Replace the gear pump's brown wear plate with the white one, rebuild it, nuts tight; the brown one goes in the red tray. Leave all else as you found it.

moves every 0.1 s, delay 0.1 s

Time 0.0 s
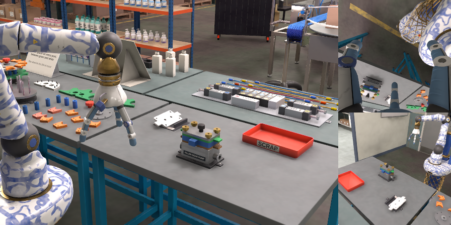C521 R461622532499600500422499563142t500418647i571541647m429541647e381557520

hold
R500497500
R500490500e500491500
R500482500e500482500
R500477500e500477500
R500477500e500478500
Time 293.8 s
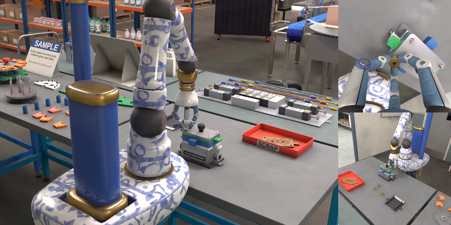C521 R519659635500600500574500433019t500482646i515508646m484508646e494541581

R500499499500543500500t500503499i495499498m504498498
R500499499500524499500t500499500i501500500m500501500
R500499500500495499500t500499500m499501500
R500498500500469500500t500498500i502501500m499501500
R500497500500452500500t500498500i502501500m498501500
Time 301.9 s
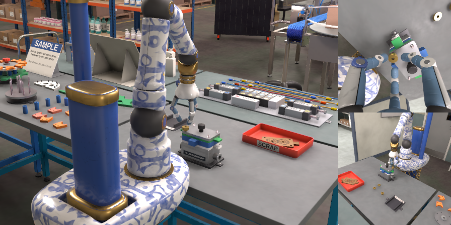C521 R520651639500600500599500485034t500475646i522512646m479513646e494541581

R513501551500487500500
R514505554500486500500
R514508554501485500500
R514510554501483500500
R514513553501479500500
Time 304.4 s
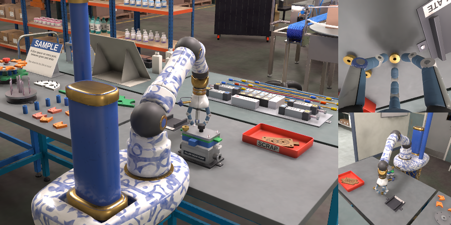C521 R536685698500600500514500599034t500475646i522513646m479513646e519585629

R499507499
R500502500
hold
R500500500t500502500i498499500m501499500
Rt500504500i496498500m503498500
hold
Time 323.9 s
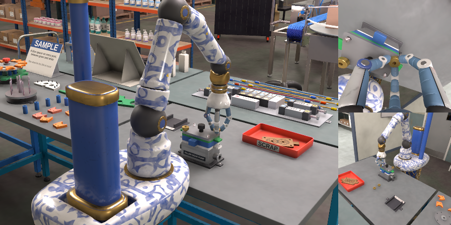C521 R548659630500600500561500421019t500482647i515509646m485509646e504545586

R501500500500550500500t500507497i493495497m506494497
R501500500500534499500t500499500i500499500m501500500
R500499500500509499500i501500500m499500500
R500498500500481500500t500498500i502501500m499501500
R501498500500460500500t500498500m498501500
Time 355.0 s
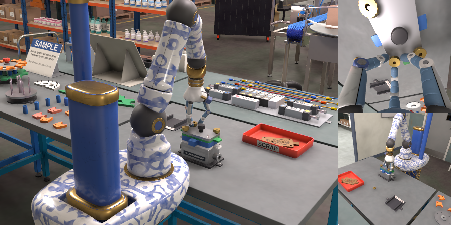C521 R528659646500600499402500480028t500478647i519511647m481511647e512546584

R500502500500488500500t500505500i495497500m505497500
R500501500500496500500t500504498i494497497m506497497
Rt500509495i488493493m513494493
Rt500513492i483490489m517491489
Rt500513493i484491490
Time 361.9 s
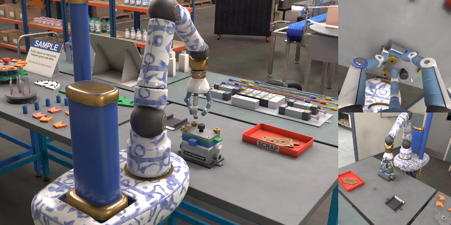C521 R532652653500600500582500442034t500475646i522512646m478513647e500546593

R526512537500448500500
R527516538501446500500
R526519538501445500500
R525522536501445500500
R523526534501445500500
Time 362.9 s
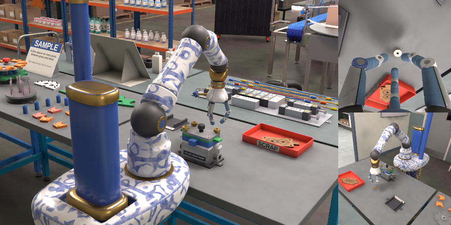C521 R553673682499600500550501587034t500475646i522512646m478513647e525573616

R503521504500476499500
R502523504500475500500
R501519503501478500500
R501512501501486500500
R500505499500494500500
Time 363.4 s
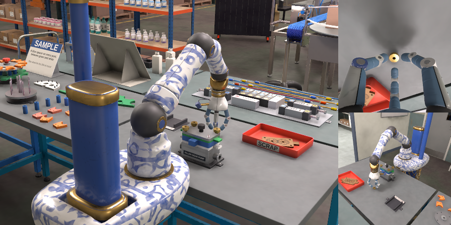C521 R554682684500600500514500599034t500475646i522512646m478513647e529579619

hold
hold
R500500500
R502505501
R504509501
R503512500
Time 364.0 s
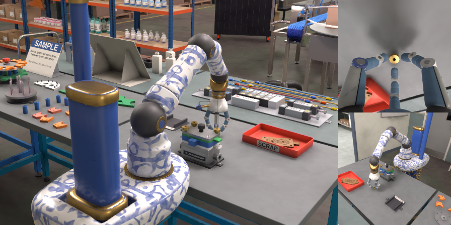C521 R555684684500600500513500599034t500475646i522512646m478513647e530581619

R501512500501501500500
R500508500
hold
hold
Rt500502500i498499500m502499500
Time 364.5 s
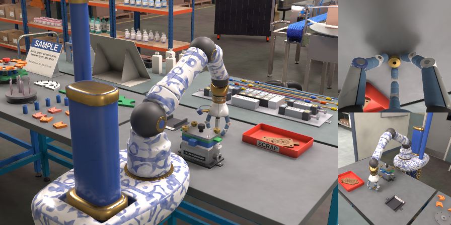C521 R556688684500600500514500599034t500476646i522512646m478513647e531582620

Rt500505500i496498500m504497500
Ri496498500
Rt500505500i496498500m504497500
Rt500505500i496498500m505498500
Rt500499500i499500500m505498500
Rt500499500m502499500
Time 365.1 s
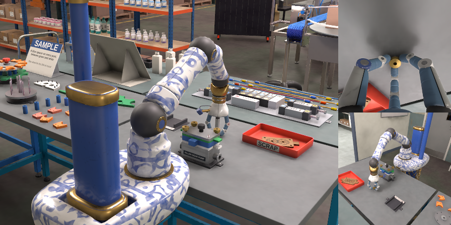C521 R556688684500600500514500599023t500481647i518510647m483510647e531582620

Rt500505498i493496497m506496497
Rt500510496i488493494m511494494
Rt500507497i491495496m507496496
Rt500507497i491495495m509496495
Rt500508497i489494495m510495495
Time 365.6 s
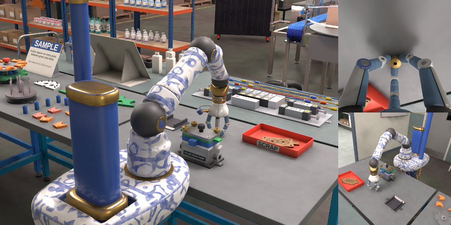C521 R556688684500600500514500599021t500482646i517510646m484509646e531582620

Rt500509496i488493494m511494494
hold
hold
R500492499
R499484498
R499474496
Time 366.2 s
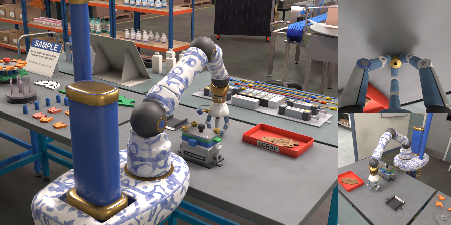C521 R556686684500600501514500599020t500483646i516510646m485508646e530580619

R499469494
R499473493t500509496i488493494m512494494
R498481493t500510495i486492493m514493493
R498482491499499500500t500512495i484491492m515492492
R497478486t500512494i484491491m516492491
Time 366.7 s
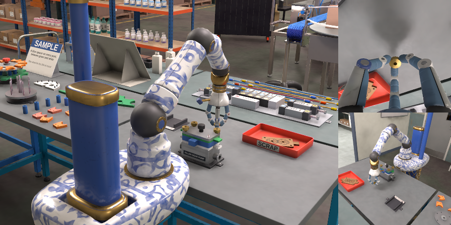C521 R555674681500600501514499599020t500483646i516510646m485509646e528572614

R494471477500498500500
R492466468500497500500
R491467461500495500500
R490470456499491500500
R489475453499485500500
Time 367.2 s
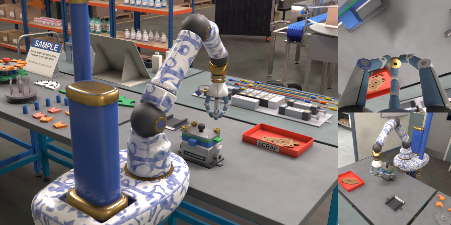C521 R551658665501600501507499600020t500483646i516510646m485509646e521556598

R489478452499480501500
R489482454499475501500
R490486458499473500500
R493491469499476500500
R496494479499481501500
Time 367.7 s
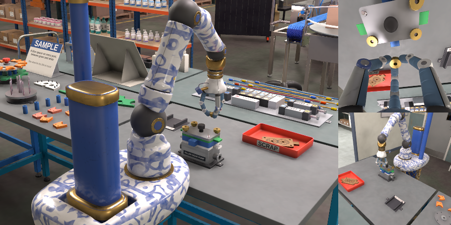C521 R545649642501600501468500595020t500483646i516510646m485509646e510545580

R497496482499480501500
R496496479500476500500t500510496i486493493m514493493
R493496473500465500500t500508497i487494494m512494494
R492497469500455499500t500510496i486493493m514493493
R493500471499453499500t500511495i484492492m515493492
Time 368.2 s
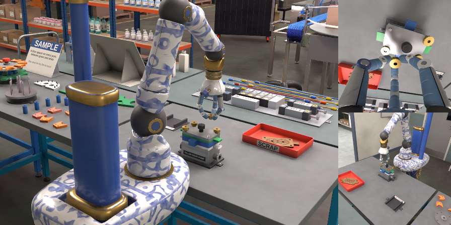C521 R542647630500600501427500568020t500483646i516510646m485509646e502541572

R495503476499456500500t500512494i484491491m516492491
R497504484499467500500
R498504490500477500500
R498505493500478500500
R498508493499474500500
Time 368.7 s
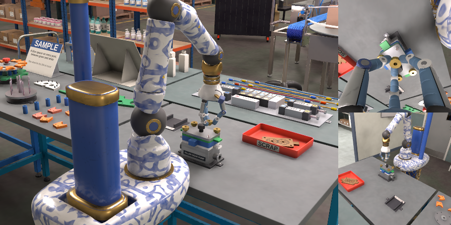C521 R540649621500600501401500512020t500483646i516510646m485509646e497540569

R499511494499469500500t500510495i485492492m515493492
R499513495500467500500t500511494i484491491m516493491
R499512497500475500500
R500510499500485500500
Rt499509496i486493493m514494493
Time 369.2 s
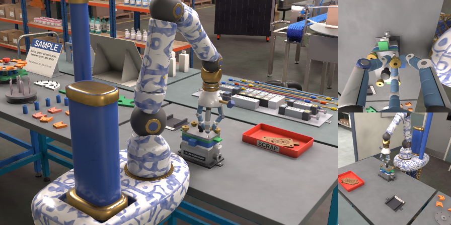C521 R539655618500600500407500464020t500483645i516510646m485509646e501541570

Rt499507497i488494494m512495494
R499500500501500499500
Rm512495495
R500500500500500500500
R501499500
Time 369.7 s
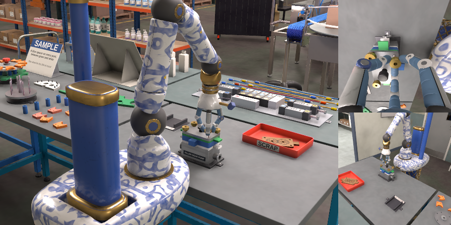C521 R539656618501600500408501461020t500483646i516510646m485509646e501541570

hold
hold
R501501500
R503502500
R503503500
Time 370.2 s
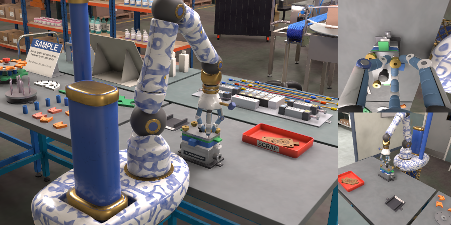C521 R540656618500600500408500461020t500483646i516510646m484509646e501541570

R501503500
R500504500
R500504500
R500504500
R500499500t499509497i487493494m514494493
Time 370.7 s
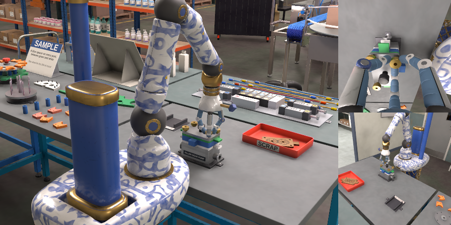C521 R540658618500600500408500461020t500483646i516511646m484509646e503541571

Rt499507497i488494494m513495493
Rt499507497
Rt499507497m513495494
hold
R500500500
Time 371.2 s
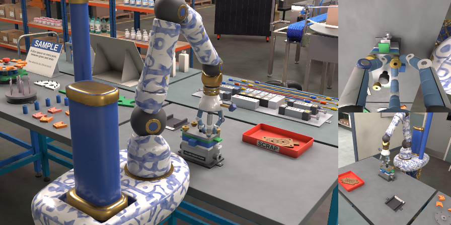C521 R540658618500600500408500461020t500483646i516511646m484509646e503541571

hold
R500498500500499500500
hold
R500499501
R500502501
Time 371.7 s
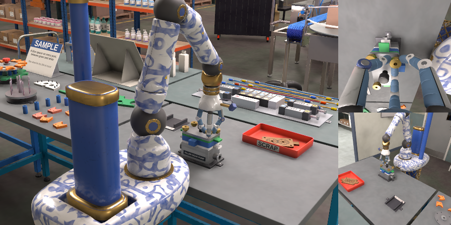C521 R540657618500600500408500460020t500483646i516511646m484509646e502541571

R500504501
R499504500
R500504500t499509496i487493494m515494493
R500504500t499507497i489494495m513494494
R500504500t499507497
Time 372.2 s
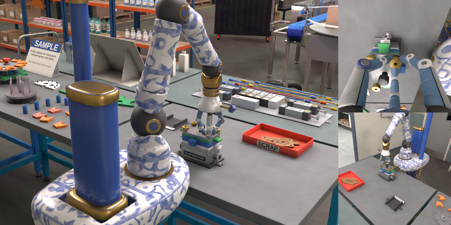C521 R540659619500600500408500460020t500483646i516511646m485510646e504541571

R500503500t499508497i487493494m513494494
R500500500t499510495i485492492m516493492
Rt499510495
Rt499510495
Rt499509496
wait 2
R500500500500523500500t499511495i483491491m517492491
R500500500500547501500t499511495
R500500500500557501500t499511495m517491491
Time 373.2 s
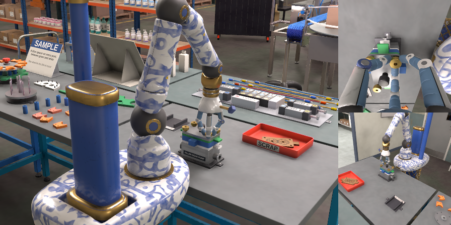C521 R540659618500600500402500481020t500484646i517510646m485510646e504541572

R500501501499558500500t499511495i482493492
R500501501499558500500
R500500501500558500500
R500500501500558500500
R500501501500558500500t499511495i481495491m515490491
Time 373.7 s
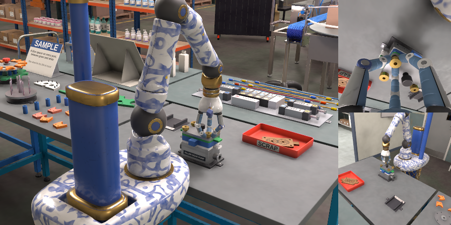C521 R540659618500600500434500575020t500483646i517509646m486510646e503541573

R500501502500558500500
R500500502500558500500
R501501502500558500500
R501501502500558500500
R501500502500558500500
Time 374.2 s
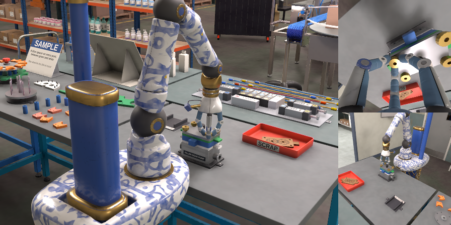C521 R539659618500600499533501594019t500482646i516509646m485508646e502541574

R502500502500558500500t499512494i483496492m515493492
R502501502500558500500
R502501501500558499500
R502500501500558499500
R502500501501558499500
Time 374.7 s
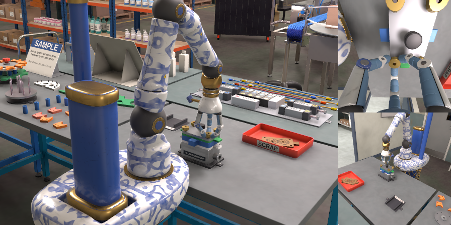C521 R539659618500600499598500518020t500482646i516509646m485508646e501541575

R502501501501558500500
R502501501500558500500
R502500501500558500500
R502500500500559499500
R502501500500559499500
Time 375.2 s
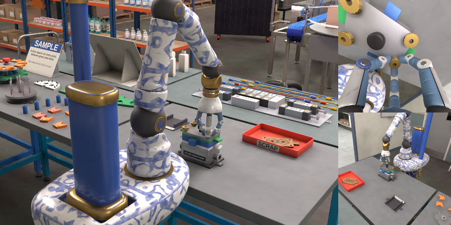C521 R539659619499600500565500424020t500483646i515510645m484508646e500541575

R502501500500555500500t499509496i489496495m512495494
R502500500500541500500t500503499i496499499m504498499
R501500500500523500500t500499500i501500500m499500500
R501500500500495499500t500498500
R501499500500470500500t500497500i502501500m499500500
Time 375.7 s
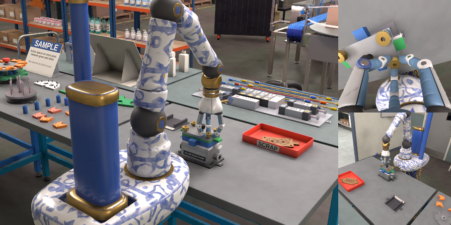C521 R539659619500600500500500400022t500482646i516510646m482509647e500541576

R501498500500452500500i502501500m499501500
R500497500500442500500t500498500m500501499
R500497500500439500500t500499500m501501499
R500497500500439500500
R500497500500438500500m500501500
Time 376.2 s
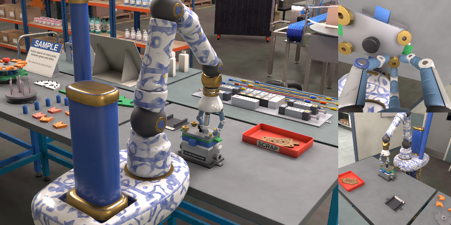C521 R540658619500600500581500441027t500479646i517511646m480510646e500541575

R500497499500438500500
R500498500500438500500
R500498500500439500500
R500498500500439500500
R500499500500439500500
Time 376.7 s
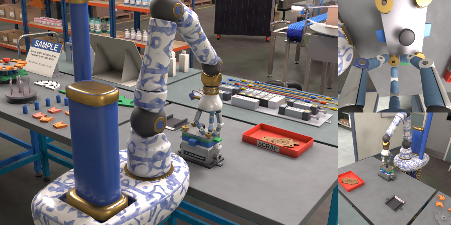C521 R540657619500600500589500546027t500478646i518512646m481511646e499541573

R500500500500438500500t500499500i501500500
R500500500500438500500i502500500
R500500500500439500500
R500501500500439500500
R500502500500438500500m499501500
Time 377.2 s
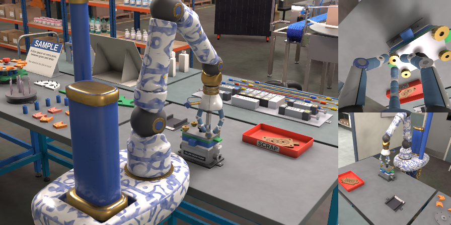C521 R540657619500600500498500600029t500478646i519511646m481511646e500541573

R500502500500438500500
R500501500500439500500
R500501500500439500500
R500501500500439500500
R500502500500441500500t500502500i499499500m502499500
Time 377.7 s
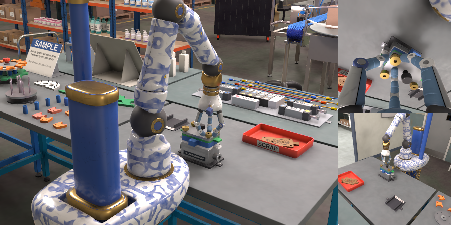C521 R540658619500600500409500542030t500478646i519512646m480511646e501541573

R500502500500455500500t500504500i497498500m504498500e505500497
R500502500500473500500i501500501
R500501500500488500500t500504501m504499501
Rt500504500i502501500m504498500
Rt500499500i499499500m501500500
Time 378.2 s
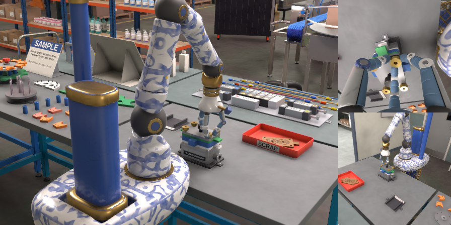C521 R540659619500600499401500486024t500482647i520511647m484510647e503541572

R500500500500500500500t500503498i493496497m505497497
R500500499500504500500t500505497i491495496m507496496
R499500499500524500500
R499499499500546500500t500506498i491495497m508495496
R499499499500557500500t500508497i490495496m510495495
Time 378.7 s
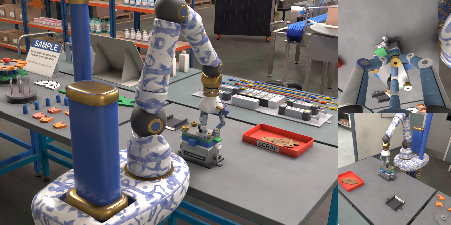C521 R540659619500600500402500519021t500483646i518510646m485508646e502541572

R499499500500559500500t500509496i488494495m512494494
R499500500500560500500t500511495i487494494m513494493
R499500500500560500500t500512494i486493493m515493492
R499499500500560500500t500513494i485493492
R499499501500560500500
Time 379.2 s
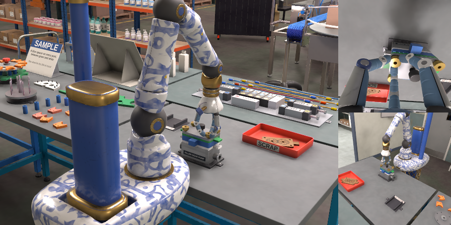C521 R540659618500600500471500596019t500483646i517509646m485507646e501541573

R500499501500560500500t500512494
R500499501500560500500
R500499501500560500500
R500499502500560500500
R500499502500560500500i486492493m516494492
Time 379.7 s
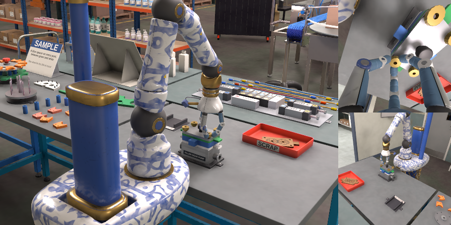C521 R539659618500600499571500571019t500483646i516509646m485507646e501541574

R501499502500560500500
R501499502501560500500
R501499502501560499500
R501499501500560499500
R502499501500560500500
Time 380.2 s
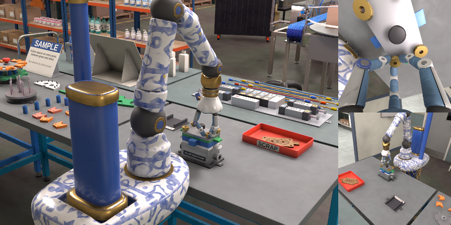C521 R539659618500600500595500470019t500483646i517509646m485507646e500541575

R502499501500560500500
R502499501500560499500
R502499501500560499500
R502499500500557500500t500509496i490494495m512496495
R502499500500543500500t500503499i496498499m504499499
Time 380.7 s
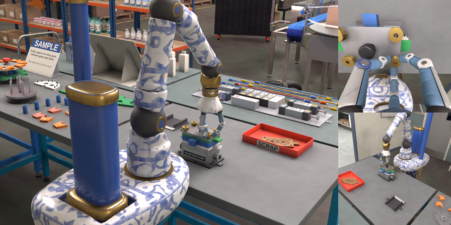C521 R539659619499600500520500402019t500483646i517509646m485507646e499541576

R502499500500524499500t500499500i501500500m499500500
R502499500500495499500t500499500i501501500m499500500
R502498500500470500500t500498499i502501499m499501499
R501497500500452500500t500498499m499502499
R501497499501443500500t500498500
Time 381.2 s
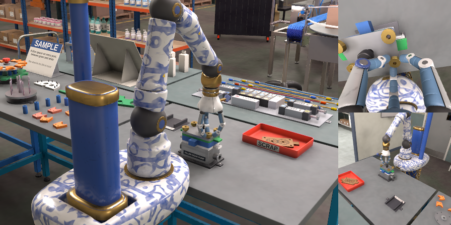C521 R539658619500600500537500407025t500480646i518510645m480508646e499541575

R500498500500439500500
R500498500500438500500
R500498500500438500500
R500498500500439500500
R500498500500439500500t500499500i500500501m499501500
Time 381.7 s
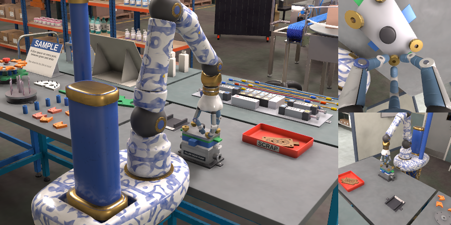C521 R539657618500600500600500492027t500479646i519511645m481509646e499541574

R500498500500438500500i501501501m499502501
R500498500500438500500
R500499500500439500500
R500500500500439500500t500499500
R500500500500438500500
